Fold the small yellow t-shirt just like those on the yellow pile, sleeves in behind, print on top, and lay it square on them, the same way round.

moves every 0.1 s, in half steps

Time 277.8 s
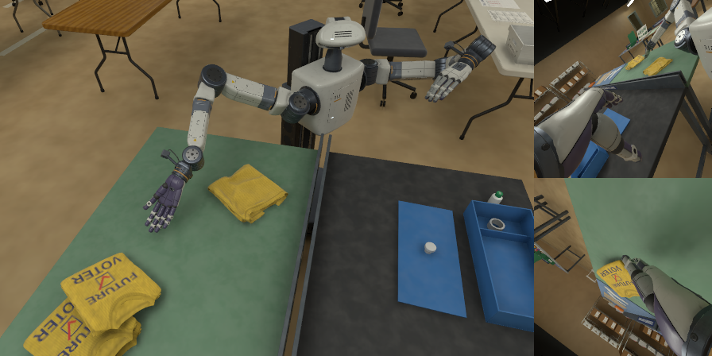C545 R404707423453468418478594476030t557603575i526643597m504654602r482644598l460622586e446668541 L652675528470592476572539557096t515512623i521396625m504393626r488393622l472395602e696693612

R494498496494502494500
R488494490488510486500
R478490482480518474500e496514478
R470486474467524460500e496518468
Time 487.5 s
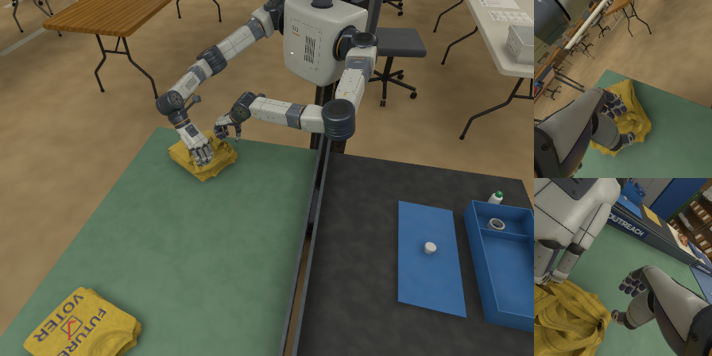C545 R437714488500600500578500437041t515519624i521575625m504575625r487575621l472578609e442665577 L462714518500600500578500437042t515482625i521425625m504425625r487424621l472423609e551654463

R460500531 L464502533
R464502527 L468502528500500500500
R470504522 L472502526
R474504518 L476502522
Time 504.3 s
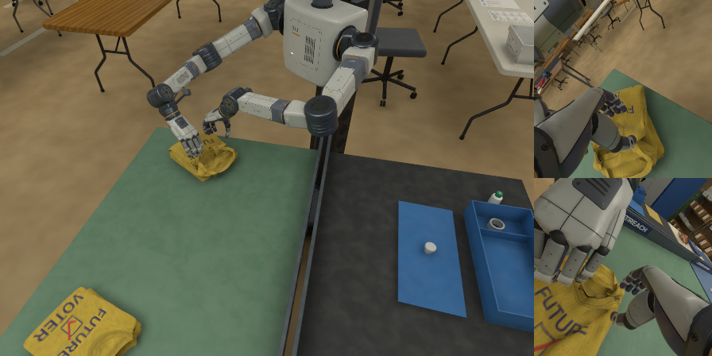C545 R427715501500600500578500437047t515517625i521578626m504580625r487579622l473579609e436667588 L451715525499600500585501448048t515486624i521425625m504421625r487420622l473422609e540655468

R504502498t501515497i500492499m500495499r500495500l500497500 L508500498500482502500t501485498i500509499m500503500
R504502498t500502500i500497500m500498500r500497500 L508500498500480502500t500497500i500501500m500503500
R504504498t501517496i500488498m500493499 L508500496500478502500t499500500m500502500
R504504498t499495501i500499500m500497500 L510500494502476502500t499503501m500503500
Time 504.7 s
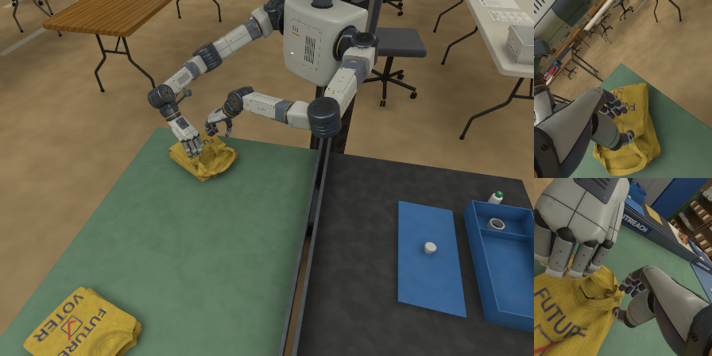C545 R427716501500600500578500437033t516525623i521572625m504575625r487574622l472576609e436668588 L452715524498600500592502460039t515480624i521427625m504425625r487425622l473423610e542656467

R504504498m500498500 L510500496502474502500
R506504496t499491502i500504501 L512500496500472502500t500499500e512508496
R506504498 L512502494500472502500e510510498
R504504498 L512502494500470502500e508514500
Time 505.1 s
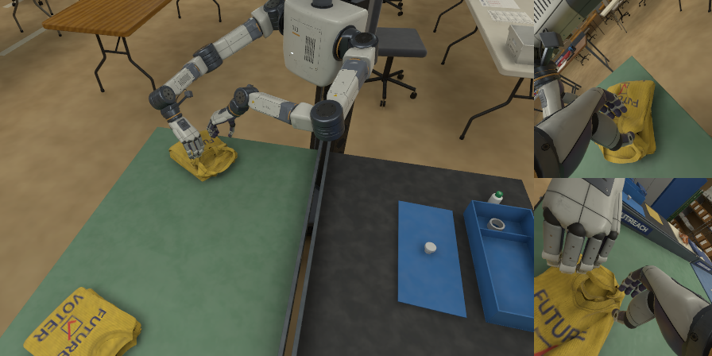C545 R429716500500600500578500437037t515521624i521573625m504573625r487574622l472576609e437668587 L455715523496600500598504478039t515480624i521426625m504426625r487425622l473423610e545658466

R504504498 L510500494500468502500
R506506496 L508498494500466504500
R506506496 L508500494500466504500
R506506496 L508502496500464504500
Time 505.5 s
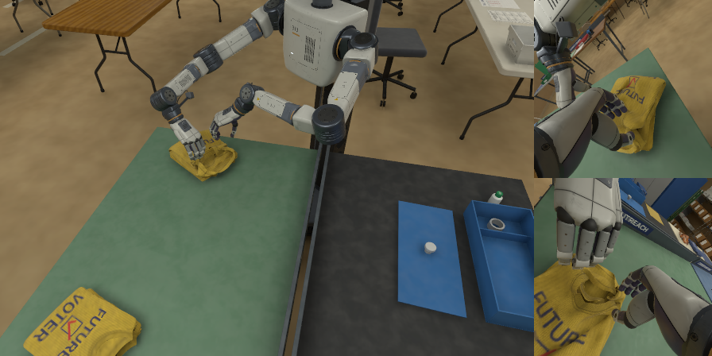C545 R430717499500600500578500437037t515521624i521573625m504573625r487574622l472576609e437669587 L456715522494600499600506502039t515480624i521426625m504426625r487425622l473423610e546662467

R506504496 L506502496500464502500
R506504496 L506502494500464502500
R506504496 L506504494498466502500e488514512
R506504496 L506506494498466502500
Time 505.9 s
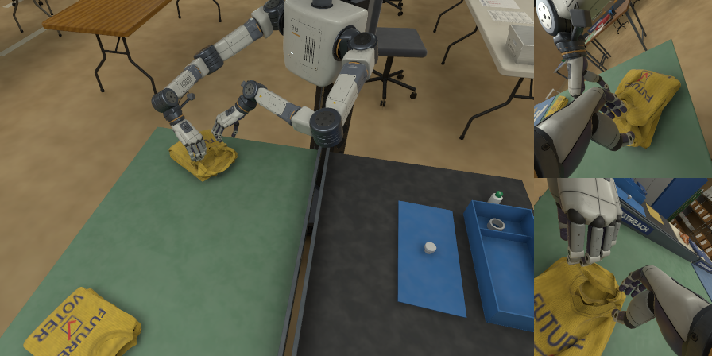C545 R431718498500600500578500437037t515521624i521573625m504573625r487574622l472576609e437669587 L458715521492600498596508527039t515480624i521426625m504426625r487425622l473423610e545666469

R506504496 L504506494498466502500
R506506496 L504508494498468502500
R506504496 L502508492498470502500
R506504498 L502510494498472502500
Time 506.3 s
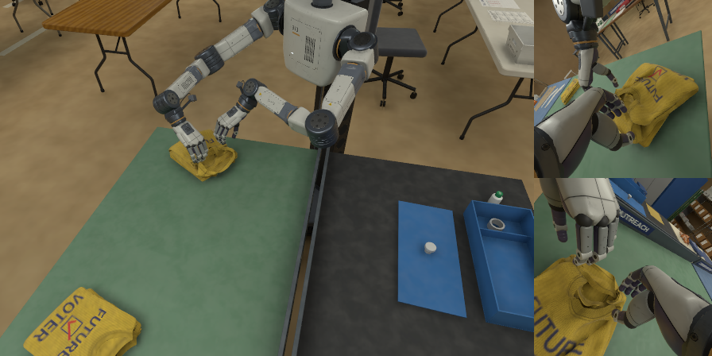C545 R432719498500600500578500437037t515521624i521573625m504573625r487574622l472576609e438670586 L458717519491599495587510549039t515480624i521426625m504426625r487425622l473423610e542670473

R504504498 L502510494498474502500e484510514
R504504498 L502510494498474502500
R504502498 L502508494498476502500
R504502498 L502508496498478500500
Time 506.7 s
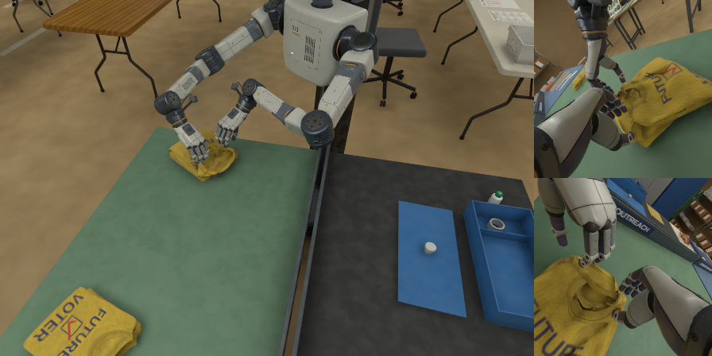C545 R433720497500600500578500437037t515521624i521573625m504573625r487574622l472576609e438670586 L459718518491599492578512562039t515480624i521426625m504426625r487425622l473423610e539673476

R502502498 L500508496498482500500
R502502498 L500506496498484500500
R502502498 L500506496500484502500
R502502498 L500506496500486502500
